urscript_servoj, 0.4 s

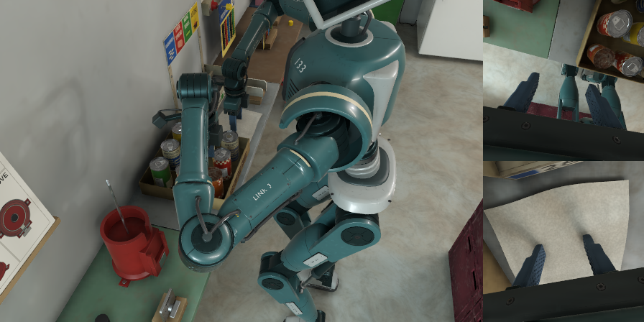R joints 82 50 -112 122 -110 70 -102, 346 -189 815, 0 0 -100, -3 -100 0, 55. L joints 73 60 -53 136 -80 111 -105, 306 227 1034, 1 0 -100, 0 -100 0, 68. Torso joints 394. Base. Camera 50 829 1692, 19 -68 -71, -97 -24 -3
servoj([1.4370, 0.8777, -1.9469, 2.1231, -1.9142, 1.2162, -1.7884]) # right
rq_move(127) # right
servoj([1.2670, 1.0522, -0.9215, 2.3762, -1.4019, 1.9419, -1.8332]) # left
rq_move(97) # left
set_torso([0.394])
set_base([0.000, 0.000, 0.0000])

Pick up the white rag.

servoj([1.4349, 0.8768, -1.9479, 2.1218, -1.9162, 1.2151, -1.7879]) # right
rq_move(150) # right
servoj([1.2681, 1.0508, -0.9216, 2.3749, -1.4011, 1.9431, -1.8326]) # left
set_base([0.000, 0.000, 0.0001])
